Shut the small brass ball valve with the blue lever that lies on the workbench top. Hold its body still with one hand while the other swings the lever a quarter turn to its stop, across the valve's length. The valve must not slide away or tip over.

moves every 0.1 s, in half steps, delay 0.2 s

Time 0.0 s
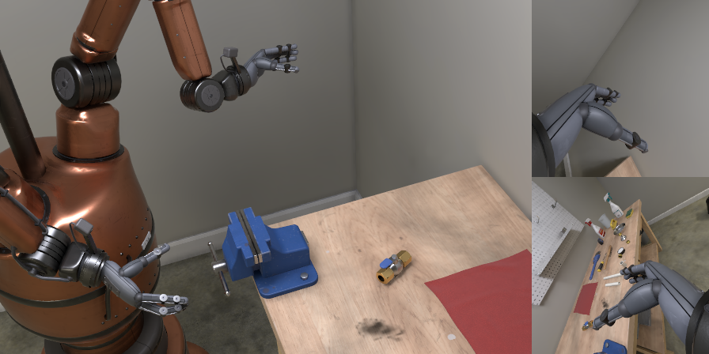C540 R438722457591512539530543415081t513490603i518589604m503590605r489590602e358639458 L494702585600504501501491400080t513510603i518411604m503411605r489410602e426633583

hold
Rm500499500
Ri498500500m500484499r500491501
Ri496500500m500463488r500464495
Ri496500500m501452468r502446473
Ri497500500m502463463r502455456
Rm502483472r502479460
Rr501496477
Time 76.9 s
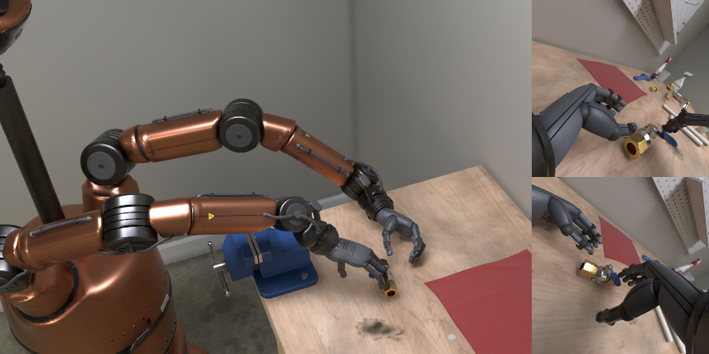C540 R520783502518598502593484467070t513498604i518581605m503580605r490581602e415724493 L542785519481516403402490518035t513484604i518436605m503436605r489436602e462737580

hold
hold
R507498487500500503500 Lt500502500i500498500m500499500r500499500
R515498473501498507500
R515504468502496509500 Lm500499500
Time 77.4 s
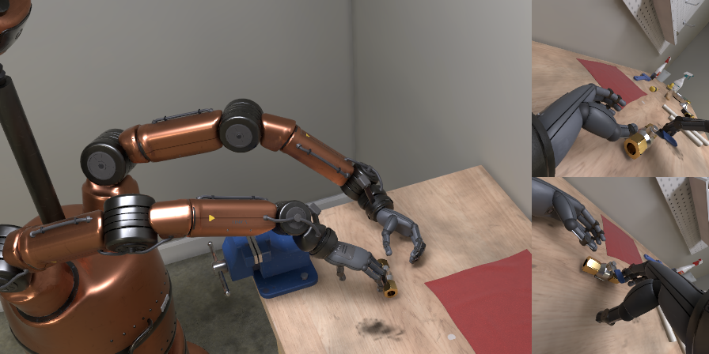C540 R521784501517599501593485468070t513498604i518581605m503580605r490581602e416725492 L542785519481516403402490518037t512485604i518436605m503436605r489435602e462737580

R512510470502496509500 L497498500
R508520484501496507500 L496498501500498500500
R503526498501498507500 L496498501500496500500
R493520508 L496498501500496500500
R486510511 L496498501500496500500
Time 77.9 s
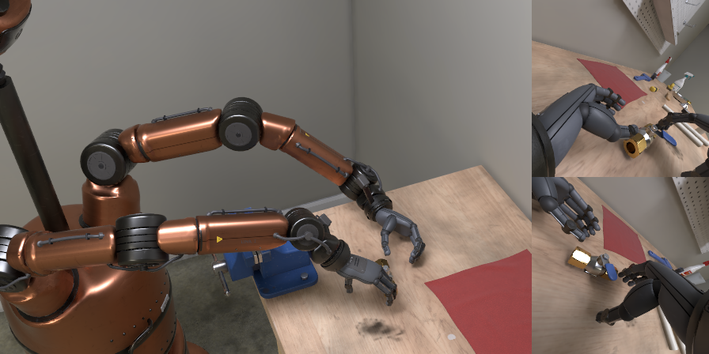C540 R523788496508600503595493470070t513498604i518581605m503580605r490581602e419736492 L541785519482516403402490516039t512487604i518434605m503435605r489434602e461736580

R476502511 L494498499500496500500
R471500515 L494500499500496500500
R475498520 L493500501500496500500
R479498522 L493500501500496500500
R486500524 L496498501500496500500
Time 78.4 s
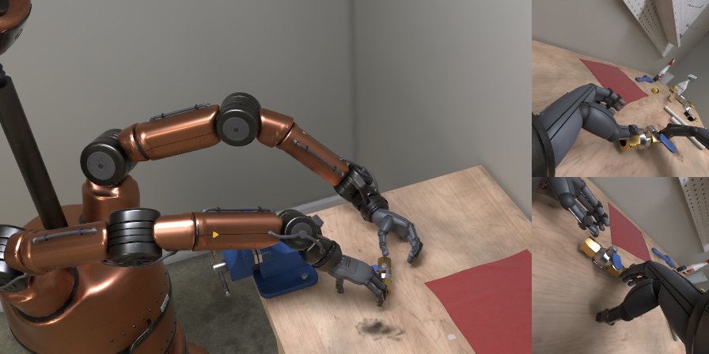C540 R518789500508600503595493470070t513498604i517581605m503580605r490581602e416727490 L540785519486517402401490512039t512487604i518434605m503435605r489434602e461733581

R494500522 L497498500
R502498519500498500500 L496500501500498500500
R507500512i501499500 L496500501500496500500
R507500509
R502498506 L497500500500498500500
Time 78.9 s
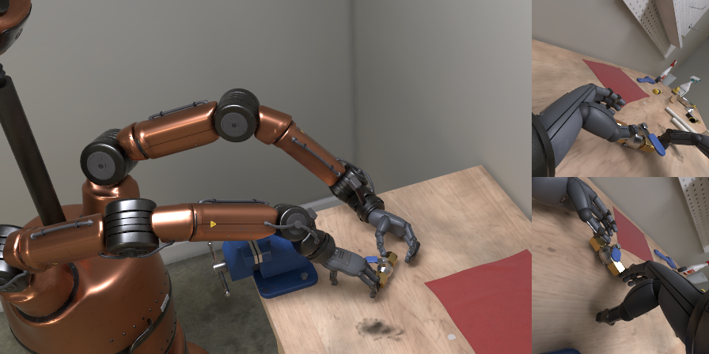C540 R517789504508600503595493471070t513498604i517580605m503580605r490581602e416726492 L539785519489517402401490509039t512487604i518434605m503435605r489434602e460731581

R497490502500502497500
R493480501499502496500 L497498500500498500500
R491474505498504491500i500501500e489474499 L496498501
R493476511497508487500
R494486522497508487500
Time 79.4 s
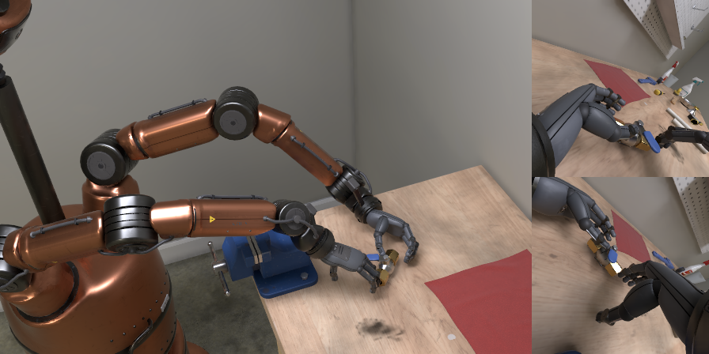C540 R516786506512599502594489469070t513498604i518580605m503580605r490581602e414722492 L539785519491517402401489507039t512487604i518434605m503435605r489434602e460730581

R495496529499506488500
R496500518499504493500
hold
R500500500
hold
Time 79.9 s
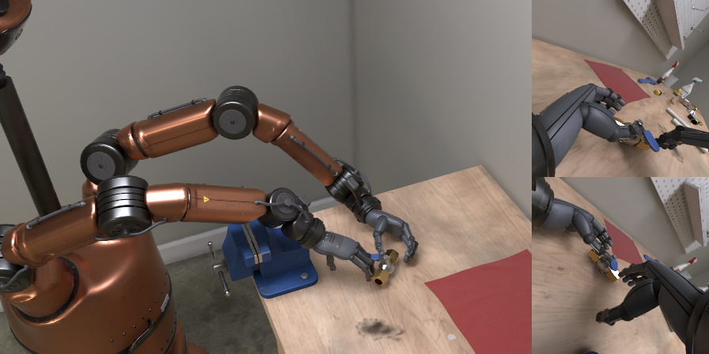C540 R515784510521598500591481465070t513498604i518581605m503580605r490581602e413718497 L538785519491517402401489508039t512487604i518434605m503435605r489434602e459730581

hold
R500498500500494500500 L497502502500498500500
R501500502500488500500 L494504505500494500500t500499500r500501500
R500500503500482500500 L491506502500492500500t501494500i500503500m500502500
R500500503499478498500 L489506496500492500500t500498500r500502500
R502500499499480498500 L489504493500492500500t500494500i500503500
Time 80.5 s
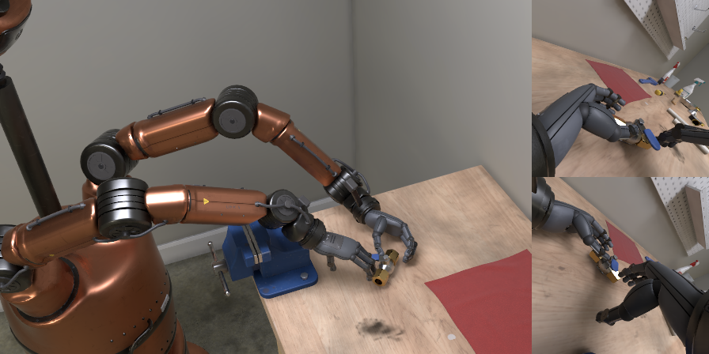C540 R516784511520598502594481470070t513498604i518581605m503580605r490581602e413718495 L538786520494517402401489505039t512486604i518434605m503435605r489435602e459728582

R500498500500482500500 L491502492500494500500t500501500i500501500
R500498500500488500500 L495502494500496500500
L498500497
R500500500502498499500
hold
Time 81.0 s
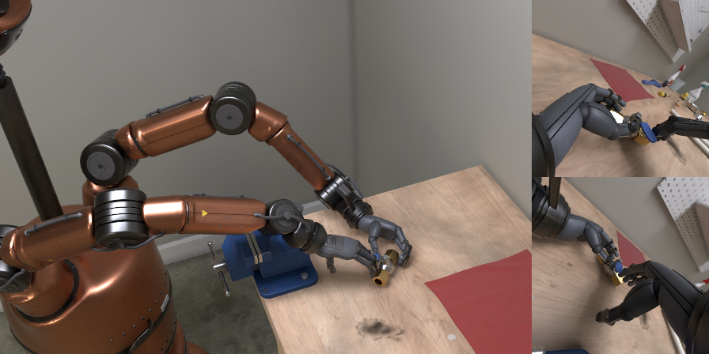C540 R516784511520598504597480485070t513498604i518581605m503580605r490581602e412719491 L536787518499517401401489499034t513484604i518437605m503437605r489436602e458726581

R500498500500500500500
R498498501
Lr500503500
Lt500495500i500502500m500502500
L499498498t500498500m500503500
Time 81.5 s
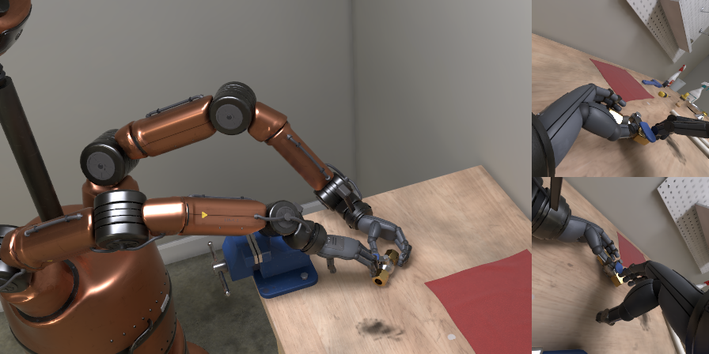C540 R516785511521598505597480486070t513498604i518581605m503580605r490581602e412719490 L536787518499517401401489499035t513484604i518437605m503437605r489436602e458726581

Lt500493500i500503500
R498498501 Lt501489498i500506499m500504499r500504500
Lt501487497i500507499
R498500504 L500500500t501490497i500505499r500502500
R498500504 Lt500488497i500506499m500504499r501503499
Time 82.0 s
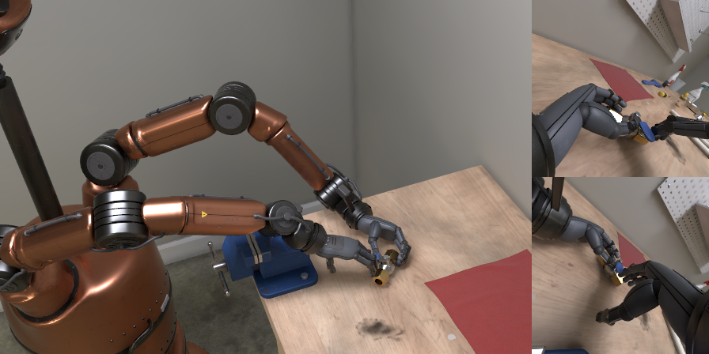C540 R516784511521598505597480486070t513498604i518581605m503580605r490581602e412719491 L536787518499517401401489499026t513479604i518441605m503440605r489439602e458726581

R499500506 Lt500488497m500505499
R499500506 L502502499t500487497i500504499
R499500506 L500502497t500486496i500504499m500506499
Lt501484495i500504499
Ri501498501 Lt500484495m500507498
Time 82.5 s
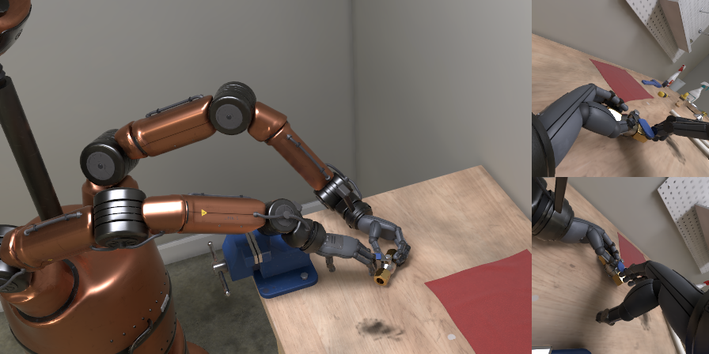C540 R516784512521598505597480485071t513498604i517582605m503580605r490581602e412718491 L536787518499517401401490499017t514476604i518449603m503442605r490439602e458727581

Li500502500m500508498
Ri502497501
hold
R506500501
R510500500i502497500 Lr500504499
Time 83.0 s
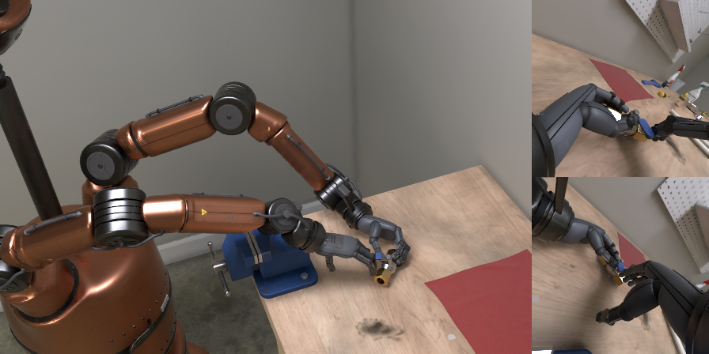C540 R516784512521598505597480485071t513498604i517582605m503580605r490581602e412718491 L536787518499516401401490499015t514475604i518453603m503442605r490438602e458727581

R512500499
R510500503
Ri502500500 Lt500484495i500502500m501510497
R499500506i502501500
hold
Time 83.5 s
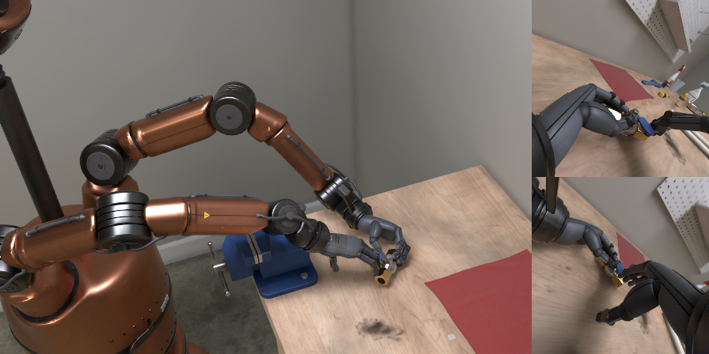C540 R518784511521598505597480485069t513498604i517578605m503580605r490581602e413721491 L536787518499516401401490499013t515474603i518453603m503442606r489438602e458727581

Ri502502500 Lt499485495
Lt498487496i500499500
Ri502502500 Lt498488496m500509497
L499502496t498486495i500500499m500510496
R499502508 L499502493t500475489i499507497m500513495r500506499
R500502513i502501500 L497504490t501469485i499510495m501515494r500507499
R502502516500496500500 L497504487m501516494
